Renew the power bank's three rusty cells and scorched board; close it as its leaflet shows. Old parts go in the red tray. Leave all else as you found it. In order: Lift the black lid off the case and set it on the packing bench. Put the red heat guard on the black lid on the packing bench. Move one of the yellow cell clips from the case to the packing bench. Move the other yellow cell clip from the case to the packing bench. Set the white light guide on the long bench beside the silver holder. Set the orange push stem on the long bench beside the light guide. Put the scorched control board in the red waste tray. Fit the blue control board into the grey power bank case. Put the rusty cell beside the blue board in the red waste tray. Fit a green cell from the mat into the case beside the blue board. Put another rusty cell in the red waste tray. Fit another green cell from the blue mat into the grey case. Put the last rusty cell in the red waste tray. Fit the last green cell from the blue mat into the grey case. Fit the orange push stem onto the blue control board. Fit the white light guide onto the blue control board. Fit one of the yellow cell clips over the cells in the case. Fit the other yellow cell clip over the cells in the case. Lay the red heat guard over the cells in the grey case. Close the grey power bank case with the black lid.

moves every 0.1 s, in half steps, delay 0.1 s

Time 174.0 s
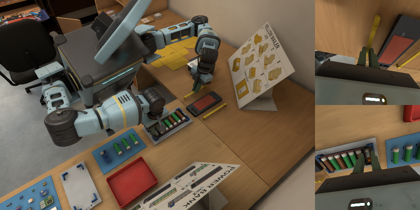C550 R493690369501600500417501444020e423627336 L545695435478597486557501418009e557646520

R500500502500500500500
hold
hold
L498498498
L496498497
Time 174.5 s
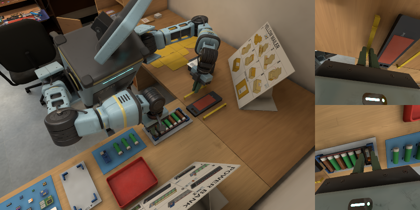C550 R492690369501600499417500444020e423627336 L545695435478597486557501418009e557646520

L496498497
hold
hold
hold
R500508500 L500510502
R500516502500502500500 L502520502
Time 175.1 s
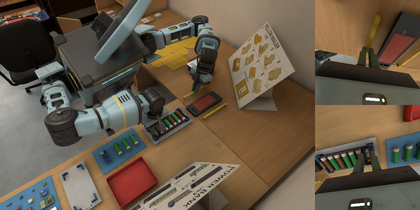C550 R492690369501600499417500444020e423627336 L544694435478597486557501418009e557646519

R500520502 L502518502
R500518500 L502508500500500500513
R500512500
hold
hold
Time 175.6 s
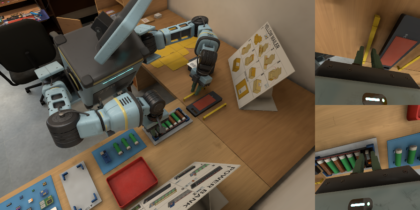C550 R493694369501600499417500444020e424629336 L544698435478597486557501418022e557647519

hold
hold
R498500500500500500487
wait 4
R502500500500500500497
hold
R500500500
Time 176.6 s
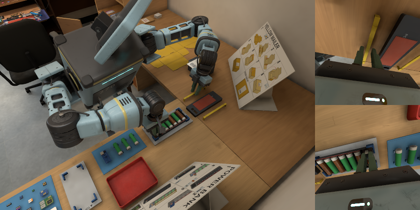C550 R492695369501600499417500444008e423629336 L544697435478597486557501418022e557647519

hold
R500494500 L500494500
R500484500e499486504 L500484500
R500472500e497480506 L500476500e502486498
R500464500500502500500 L498474502e499486496
R498466502500508500500 L500478500
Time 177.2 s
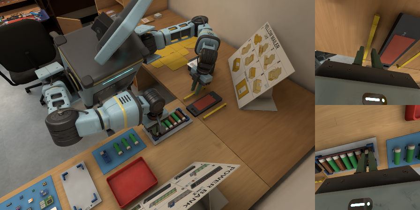C550 R493691369501600499417500444008e423627336 L544695435478597486557501418022e557646519

R499478508500516500500
R496488519500526502500 L500498500
R494492533500532502500
R492496545500536500500
R491500554500536498500
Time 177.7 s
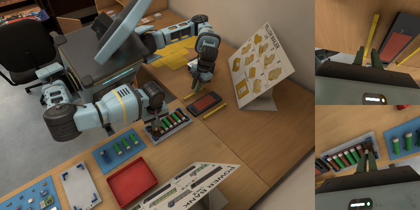C550 R492686373500600500408500460008e424623338 L544692435478597486557501418022e557645519

R490506560500536500500
R488512562500536500500e521482523
R490518560500538500500e521482523
R491522552500538500500
R491526542500534500500
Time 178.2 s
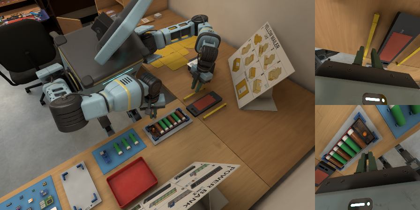C550 R489688389500600499400500493008e429618344 L544692435478597486557501418022e557645519

R496526529500530500500
R498522516502524500500
R499518506502516500500
R498512500
R500504500500502500500
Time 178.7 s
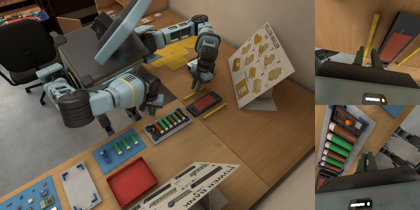C550 R488694396500600500402500518008e433618347 L544692435478597486557501418022e557645519

hold
hold
hold
R500508502
R500516502500498498500
R500518502
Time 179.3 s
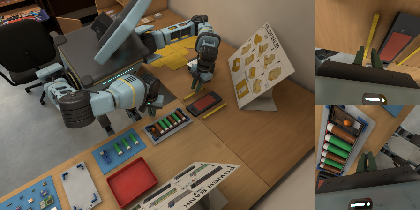C550 R488696396500600500402500519008e433619347 L544692435478597486557501418022e557645519

R500516500
R500512500
R500506500500500500512
hold
hold
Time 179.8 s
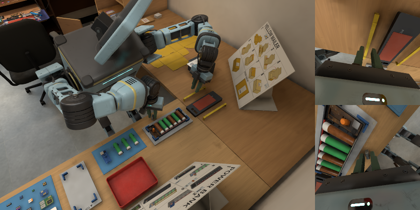C550 R488699396501600499402501519020e434621346 L544692435478597486557501418022e557645519

hold
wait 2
R500488500
R500476500502502500500
R500472498502508500500
R501474494504516497500e483482496
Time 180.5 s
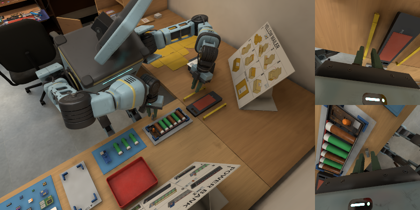C550 R488696396501600500402501520020e433620346 L544692435478597486557501418022e557645519

R502474484505526495500e475480491
R500472472507534495500
R501476462509538495500
R502480453509538495500
R503486447507538495500
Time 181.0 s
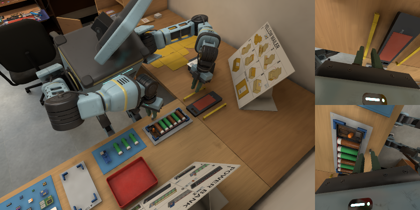C550 R488689389506600506411503546020e426616343 L544692435478597486557501418022e557645519

R503490445507538495500
R503496449509538495500
R504500455509536495500
R504506467507534495500e474498489
R501508480505530495500e483498494
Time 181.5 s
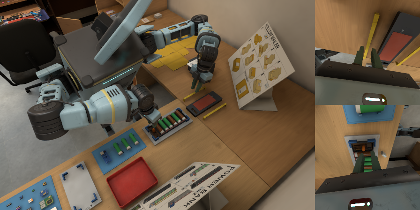C550 R489687376514598510433502574020e415618336 L544692435478597486557501418022e557645519

R501508490504520497500e489500495
R501508496502512500500
R500506498
hold
hold
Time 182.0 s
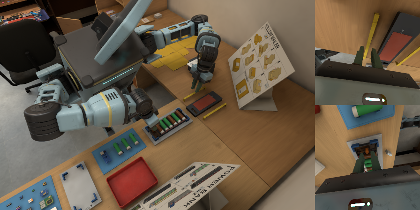C550 R489689374517598511444501583020e413617335 L544692435478597486557501418022e557645519

R500500502
R500502502
R502510500
R502520498502502500500
R500524498
R500522500
R500514500
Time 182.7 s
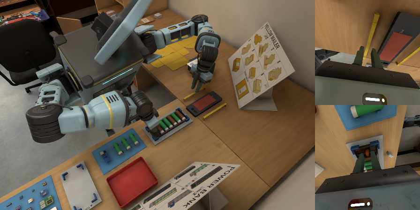C550 R489692374517598511444500583020e413619334 L544692435478597486557501418022e557645519

hold
R500500500
hold
R500500500500500500488
hold
hold
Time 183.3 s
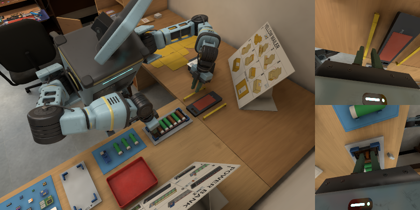C550 R490694374517598511444500583011e414620334 L544692435478597486557501418022e557645519

R500500500500500500497
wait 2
R500490500
R498480502
R493474509
R485478520
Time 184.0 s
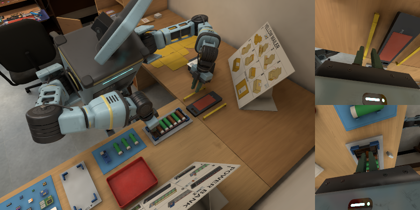C550 R489692374517598511444500583009e413619334 L544692435478597486557501418022e557645519

R469490538
R455502555e491476509
R455516556
R462528549
R476530531
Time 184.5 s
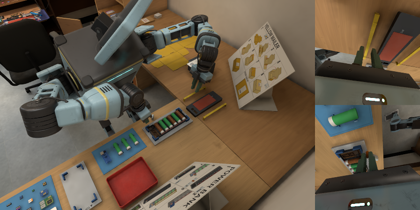C550 R480692386517598511444500583009e411614336 L544692435478597486557501418022e557645519

R490524513
R497514504
hold
hold
hold
R502510500
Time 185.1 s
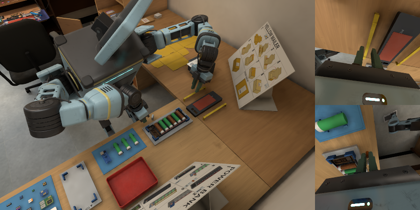C550 R478696389517598511444500583009e413615336 L544692435478597486557501418022e557645519

R502518500
R502516500
R500506500500500500511
R500500500
hold
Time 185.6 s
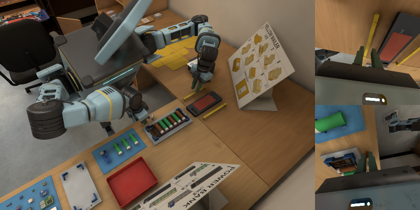C550 R478699389517598511444500583014e414617336 L544692435478597486557501418022e557645519

hold
hold
hold
R500488500
R502476498500500498500
R511466488503500492500
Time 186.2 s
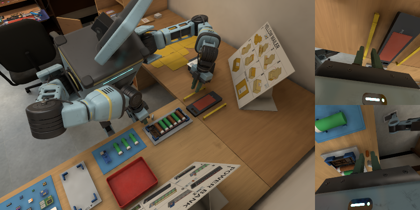C550 R478697389517598511444500583020e414616336 L544692435478597486557501418022e557645519

R523464475510500487480e461502483
R542468450513498480500
R557478430515498478500
R559492428517500478500
R552504438515500478500
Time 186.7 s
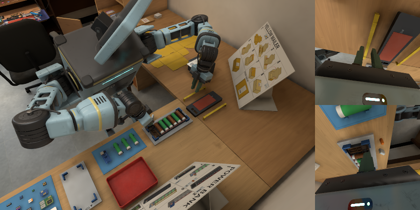C550 R488689377532592522444500583000e405620331 L544692435478597486557501418022e557645519

R533512461510500483500
R514512484507500489500
R504506497
hold
hold
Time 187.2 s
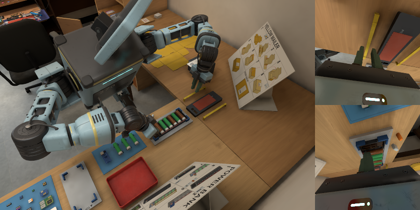C550 R494691370542587528443500582000e400630327 L544692435478597486557501418022e557645519

R500508500500502500500
R500514500e504500501
R500518500e504498501
R500520500e504506499
R500520500e506510499
R500518500
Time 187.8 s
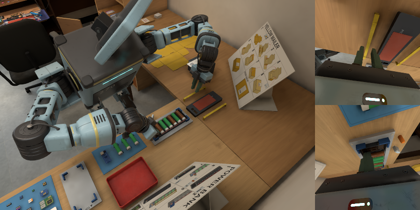C550 R494695370542586528444500583000e401631327 L544692435478597486557501418022e557645519

hold
hold
R500504500500500500510
R500504500500500500509
hold
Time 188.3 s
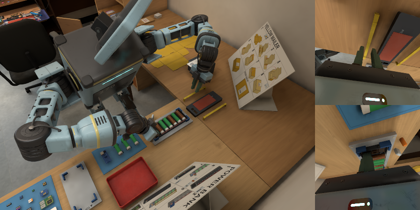C550 R494697370542586528444501583000e401632326 L544692435478597486557501418022e557645519

R500504500
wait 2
R500492500
R498480498
R497466490
R489460479
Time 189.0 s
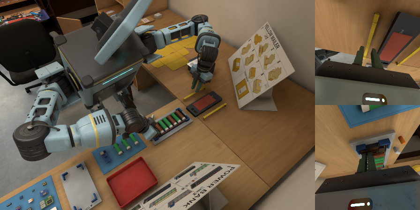C550 R494694369542586528444500583004e401631326 L544692435478597486557501418022e557645519

R480466454
R468478428
R460486411e434510491
R455492405
R455498403
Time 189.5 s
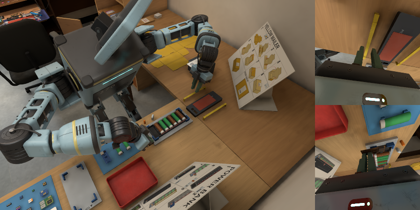C550 R486687352542586528444501583004e389631325 L544692435478597486557501418022e557645519

R454504401
R454506399
R454510401
R455516403e472518500
R457520405e478514501
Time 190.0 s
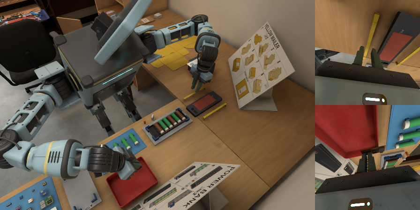C550 R473689326542586528444500583004e375638324 L544692435478597486557500418022e557645519

R460526415
R466534430
R480532456
R491526481
R499514494
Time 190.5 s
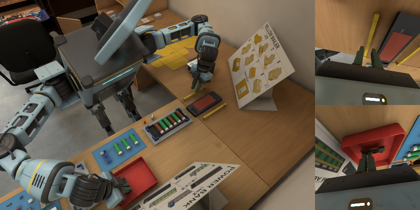C550 R465696308542586528444500583004e371643323 L544692435478597486557501418022e557645519

hold
R500500500
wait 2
R498510498
R494518497
R494516499
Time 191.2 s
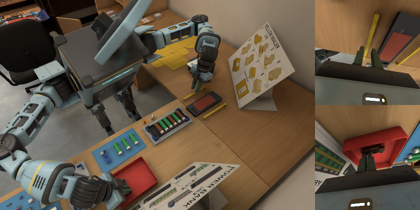C550 R464698307542587527444501583004e371644323 L544692435478597486557501418022e557645519

R498506500
hold
R500498500500500502495
R500500500
R500500500500500500500
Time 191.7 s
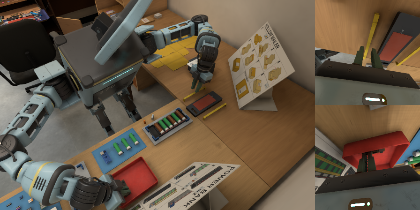C550 R464700307541587528444500583003e371645323 L544692435478597486557501418022e557645519

hold
hold
hold
R500488500
R498474502
R486464514
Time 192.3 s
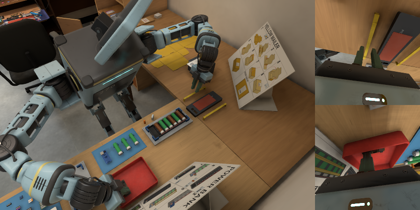C550 R464699307541587528444500583000e371645323 L544692435478597486557501418022e557645519

R468462531
R446466552500498500500e434482517 Le500502500
R430474568
R422486577500498500500
R418496580
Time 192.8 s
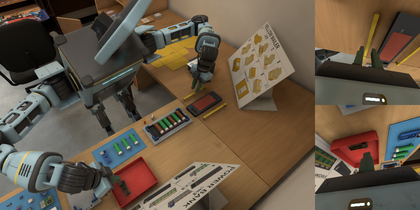C550 R453690318542587528444501583000e357641327 L544692435478597486557501418022e557645519

R425504575500498500500
R436510563
R457516542
R477520523502498502500
R491514509
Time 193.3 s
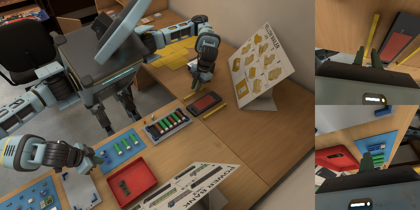C550 R436691335542587528443501582000e337646336 L544692435478597486557501418022e557645519

hold
hold
R509502507
R518506514
R525514519
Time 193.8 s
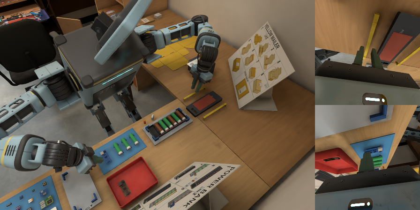C550 R435693337541587529442500582000e337646336 L544692435478597486557501418022e557645519

R525520521e521494489
R516522514e515496492
R507518505e504500497
Re500502500
R500502500
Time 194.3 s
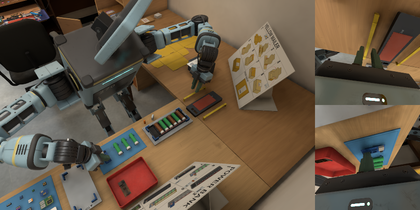C550 R440698340541587529442500582000e341646334 L544692435478597486557501418022e557645519

hold
hold
R500502500500500500510
R500500500500500500509
hold
hold
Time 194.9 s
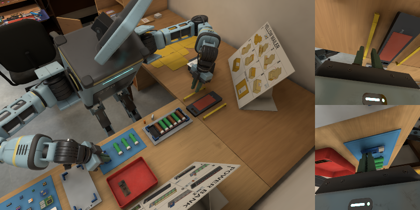C550 R440698341541587529442500582004e341646334 L544692435478597486557501418022e557645519

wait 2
R504492501
R511482505
R528472514502500498500
R548466526
R568468537502500498500
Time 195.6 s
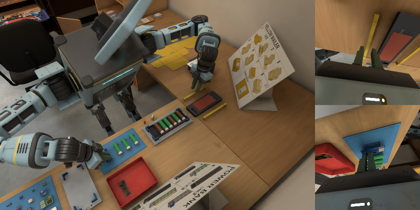C550 R443695342541586529442500582004e343644333 L544692435478597486557501418022e557645519

R581474546504502497500e577466472
R589480549506502497500
R589484549
R590490551504500497500
R591494548505502495500
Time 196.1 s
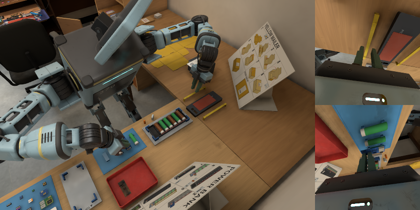C550 R464688354543585531443498582004e364637326 L544692435478597486557501418022e557645519

R591498548e596484493
R587502549504502497500e595484499
R579508544504500497500e583490503
R563516534504500497500
R541520521
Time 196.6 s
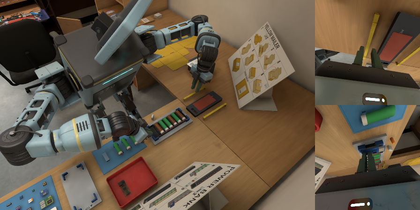C550 R488688367545583534444497582004e390634324 L544692435478597486557501418022e557645519

R519518509502502498500
R506510503
hold
hold
R500508500
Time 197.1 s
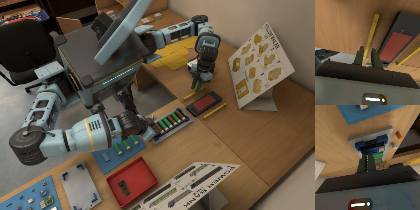C550 R494692370546582535444496583004e397635325 L544692435478597486557501418022e557645519

R500516500
R500520500
R500518500
R498512498
R497506496498500502500
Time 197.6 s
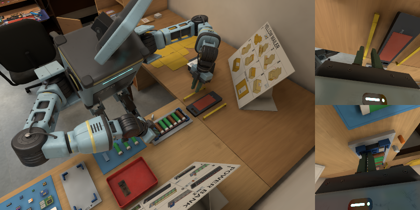C550 R494696370546582535444496583004e397637325 L544692435478597486557501418022e557645519

R499502496495500505500
R500504498491500505500
R500504498489500506500
R500504498489500506500
R500504500
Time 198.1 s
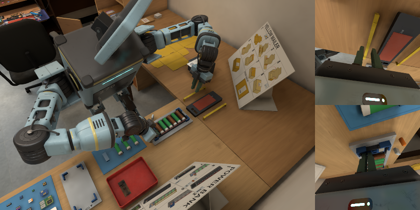C550 R493697369543586529444500583004e399635325 L544692435478597486557501418022e557645519

R500502502498500502500
hold
hold
hold
R500502500500500500495
hold
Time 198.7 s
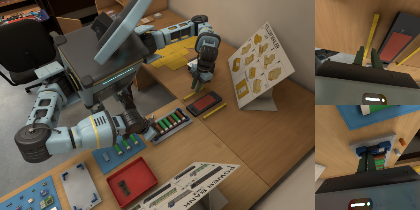C550 R494697370542587528444500583004e401633326 L544692435478597486557501418022e557645519

hold
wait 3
R500488500
R500474502498500502500
R505466507493500509500
R509468519488500518540
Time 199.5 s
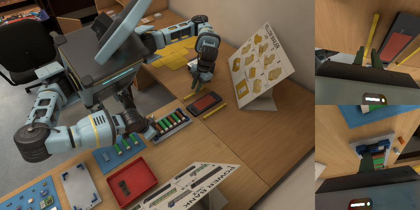C550 R493694370541587527444500583000e401632326 L544692435478597486557501418022e557645519

R514482532485500524540
R517498540483500526540e581452546
R512510529485498520540e564468538
R506510513489498512540
R500508502497500504530
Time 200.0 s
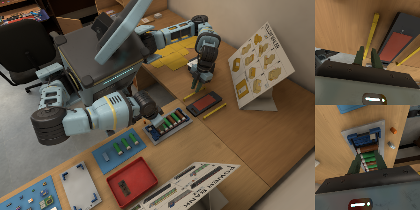C550 R497691377523596516444500583047e416622335 L544692435478597486557501418022e557645519

hold
hold
hold
R500508500
R500516498500502502500
